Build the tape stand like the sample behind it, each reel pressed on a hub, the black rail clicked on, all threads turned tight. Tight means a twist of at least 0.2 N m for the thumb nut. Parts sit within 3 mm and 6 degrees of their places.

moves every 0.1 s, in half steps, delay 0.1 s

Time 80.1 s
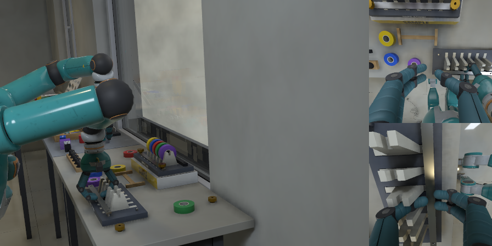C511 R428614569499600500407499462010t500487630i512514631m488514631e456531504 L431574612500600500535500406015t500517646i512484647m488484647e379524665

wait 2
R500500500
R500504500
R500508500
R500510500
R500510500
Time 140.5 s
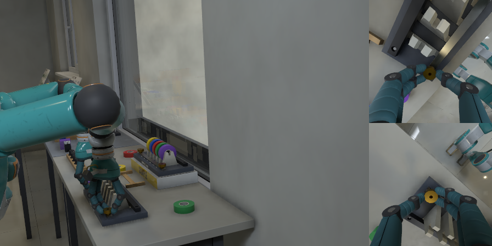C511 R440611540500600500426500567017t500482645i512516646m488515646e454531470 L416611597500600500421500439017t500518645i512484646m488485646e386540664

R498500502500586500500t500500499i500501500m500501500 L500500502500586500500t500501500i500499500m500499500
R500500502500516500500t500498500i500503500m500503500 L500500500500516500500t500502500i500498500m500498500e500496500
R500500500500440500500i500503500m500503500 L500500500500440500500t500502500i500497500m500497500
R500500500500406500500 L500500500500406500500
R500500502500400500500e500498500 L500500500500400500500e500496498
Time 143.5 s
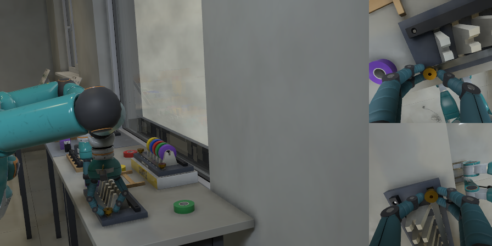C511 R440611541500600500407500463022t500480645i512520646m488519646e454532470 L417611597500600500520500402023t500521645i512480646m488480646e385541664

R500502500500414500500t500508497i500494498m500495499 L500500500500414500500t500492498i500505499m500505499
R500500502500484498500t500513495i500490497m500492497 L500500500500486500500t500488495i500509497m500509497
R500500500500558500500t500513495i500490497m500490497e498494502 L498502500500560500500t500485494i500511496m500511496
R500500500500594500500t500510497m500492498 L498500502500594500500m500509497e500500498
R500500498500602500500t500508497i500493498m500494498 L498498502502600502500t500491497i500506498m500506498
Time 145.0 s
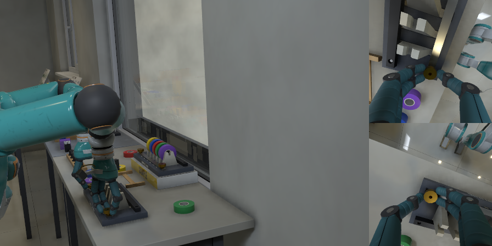C511 R440611540501600500417500556022t500479645i512519646m488518645e454531470 L416611597500600500431500427022t500521645i512482646m488482646e386540664

R500502500500398502500 L500502500500400498500t500499499
R502500500500400500500e500498500 L502500500500400498500e502496498
R500500500500400500500i500499500 L502500500500398500500
R500500502500400500500t500498501i500498501m500498501 L500500500500400500500t500502501i500502501m500502501
R500500502500400500500i500502501m500502501 L500500500500400500500t500496500i500502500m500503500e500498500
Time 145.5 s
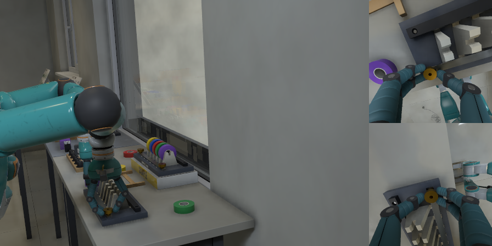C511 R440611541500600500411500455023t500479645i512520647m488518646e454532470 L416611597500600500529500404022t500521645i512482646m488482646e386540664

R500500500500406500500t500504499i500497499m500498499 L500500500500406500500t500490497i500507498m500507498
R500500500500440500500t500511496i500492497m500493497e500498502 L500500500500442500500t500484494i500511496m500511496
Rt500516494i500488496m500489496 L500500500500480500500t500487494
Rt500511496i500491497m500491497 Lt500486494i500511496m500511496
Rt500507498i500493498m500493498 Lt500486495
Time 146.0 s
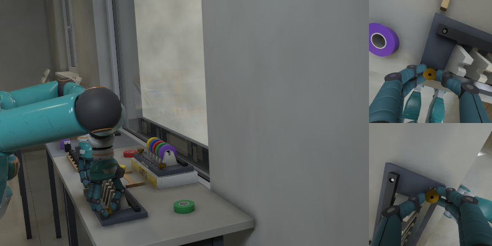C511 R440612541500600500432500426017t500483644i512518646m488517645e454532470 L417611597499600500561500421016t500518644i512485646m488485646e386540664

R500498500500508500500 L500498500500508500500t500489496i500509497m500508497
R500498498500542500500 L500498500500542500500t500491497i500507498m500506498
R500496498500580500500 L500498500500580500500
R500496498500598500500e498492500 L500498500500598500500e500498502
R500498498500602500500t500510496i500493498m500493498 L500498500500602500500
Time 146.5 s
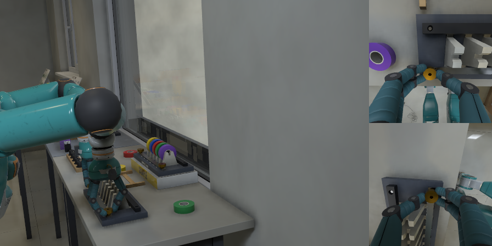C511 R440611540500600500402500478017t500482644i512517646m488516645e454532470 L416611597500600500505500400016t500518645i512485646m488484646e386540664

R500498498500600500500t500511496i500492498m500492498 L500498500500600500500
R500498498500600500500t500513495i500491497m500491497e498494500 L500498502500600500500e498498500
R498498498500602498500t500514495i500490497m500490497 L500498502500602500500
R498498500500602498500t500510496i500493497m500493497 L500498502500602500500t500493497i500505498m500505498
R498498500500600500500t500503499i500498499m500498499 L500498502500600502500t500497499i500502499m500502499
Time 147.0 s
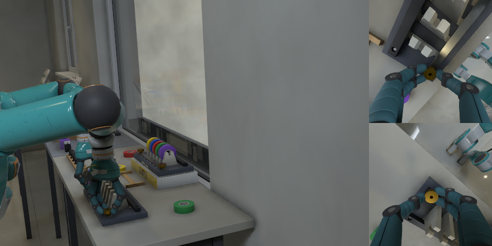C511 R440611540501600500420500560016t500483645i512517646m488516646e454531470 L416611597500600500427500432016t500519645i512485646m488485646e386541664

R498498500500586500500t500499500i500501500m500501500e500494502 L500498502500586502500t500501500i500499500m500499500e500496500
R498498500500516500500t500498500i500502500m500502500 L500500500500516500500t500502500i500498500m500497500
R500498502500440500500t500498500i500502500m500502500 L500500500500440498500i500497500m500497500
R500500500500406502500 L500500500500406500500i500498500
R502500500500400502500e500500500 L500500500500400500500e502494498
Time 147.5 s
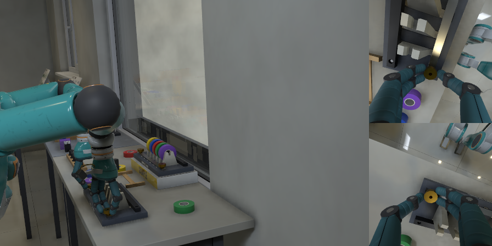C511 R440611540500600500412500547023t500479645i512519646m488518646e454532470 L416611597500600500439500421023t500522645i512482646m488482646e385541664

R502500502500398500500t500501499i500501500 L500500498500398500500
R500500502500400500500 L500500500500400500500
R500502500500400500500m500501500e500500502 L500500500500400500500i500498500m500498500
R500500500500398500500t500498501i500497501m500498501 L502500500500398498500t500497501i500502501m500502501
R500500502500400500500t500501500i500499500m500499500 L502500500500400498500t500498500i500502500m500502500e500492498
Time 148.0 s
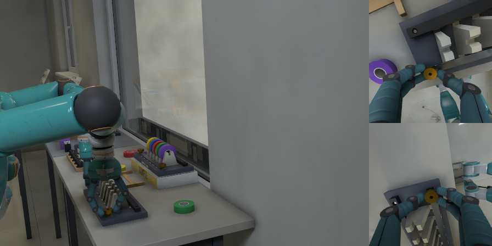C511 R440611540500600500411500454023t500479645i512519647m488518646e454532470 L417611597500600500530500405022t500520645i512482647m488481646e386541664

R500500500500414502500t500508498i500494498m500494498 L500500500500414500500t500492497i500507498m500507498
R500500500500484500500t500515495i500489496m500490496 L500500500500484500500t500485494i500512496m500512496
R500500498500560500500t500512496i500491497m500491497 L500502500500560500500t500485494i500511496
R500500498500594500500t500508497i500493498m500493498e498494498 L498500500500594500500m500510497
R500500498500602500500 L498500500500602500500m500510497e500500500
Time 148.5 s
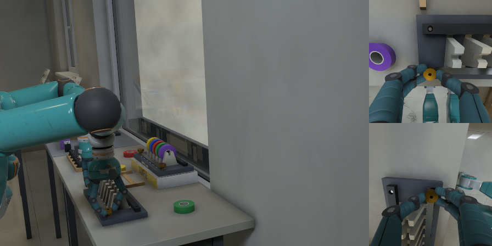C511 R440611540500600501405500469017t500482644i512516645m488516645e454532470 L417611597500600500515500401016t500518644i512485645m488484646e386541664

R500500498500600498500 L498500500500600500500
R500500500500600500500 L500500500500600502500
R500500500500602500500i500494498e500496502 L500500502500602502500e498496500
R498500500500602500500t500506498i500495499m500495499 L500500502500602500500t500489496i500507497m500508497
R498500500500600500500t500502500i500498500m500498500 L500500502500600500500t500496499i500502499m500502499
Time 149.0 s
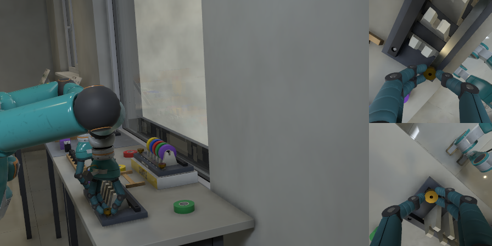C511 R440611540500600500420500560017t500482644i512517646m488516645e454531470 L416611597500600500427500431016t500518645i512485645m488485646e386540664

R498500500500586500500t500499500i500501500m500501500e499498504 L500500502500586500500t500501500i500499500m500499500
R500500500500516500500t500499500i500502500m500502500 L500500502500516500500t500502500i500498500m500498500
R500500502500440500500 L500500500500440500500t500502500i500498500m500498500
R502500502500406500500e500500502 L500500500500406500500m500498500e500496498
R502500502500400500500 L500500500500400500500
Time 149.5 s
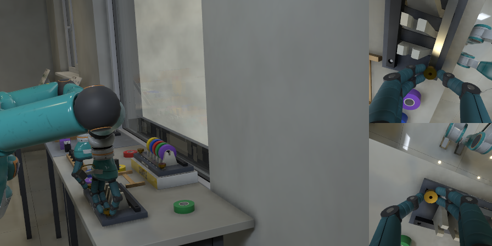C511 R440611540500600500417500555022t500479645i512518646m488518646e454531470 L416611597500600500431500427022t500521645i512482646m488482646e385541664

R500500500500400500500t500501499 L502500500500400498500t500500499
R500500500500398500500e500500500 L502500498500398498500e502498498
R500500500500400500500 L500500498500400500500i500498500m500499500
R500500502500400500500t500498501i500498501m500502501 L500500500500400500500t500498501i500501501m500502501
R500500500500400502500t500503500i500497500m500498500 L500502500500400500500e500496500
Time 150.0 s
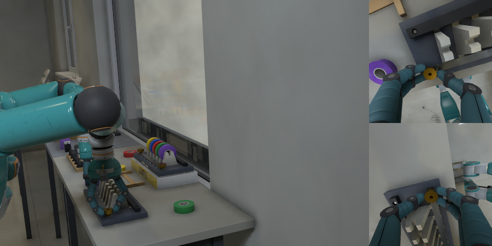C511 R440611540500600501407500464022t500480644i512519646m488518646e454532470 L416611597500600500520500402022t500521644i512482646m488481646e386541664

R500500500500412500500t500509497i500492497m500493498 L502500500500412500500t500497501
R500500500500484500500t500514495i500489496m500488496 L502500500500484500500t500498499i500502499m500502499
R500500500500560500500t500510496i500492497m500492497e499496506 L498500500500560500500t500492497i500506498m500507497
R500500500500594500500t500511497i500492498m500491498 L498500500500594500500t500487495i500510496m500511496
R500500500500600498500t500508497i500494498m500494498 L500500500500600500500t500491497i500507498m500507498
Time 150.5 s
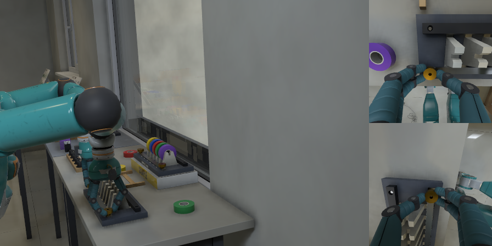C511 R440611540500600500405500468016t500483644i512516646m488516646e454532470 L416611597500600500515500401017t500518645i512485646m488484646e386540664

R500500500500602500500e498492502 L500500500500602500500t500490497i500507498m500508498
R500500500500600500500t500508497 L500500500500602500500e500496500
R500500500500600500500t500509497i500493498m500493498 L500498502500600500500
R500500500500602500500t500508497i500494498m500495498 L500500502500600502500t500492497i500506498m500507498
R500500500500602500500t500503499i500498499m500498499 L500500502500600502500t500497499i500502499m500502499
